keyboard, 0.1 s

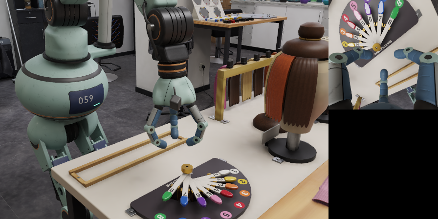R 29 334 657, 7 99 -8, -87 10 48, 51, tips 0 -33 136, 30 16 138, -29 19 138. Base. Camera 448, 0 36 93, 100 -1 0

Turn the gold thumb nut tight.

> a16 r9 w5 k2 l1 z18 index 2 0 1
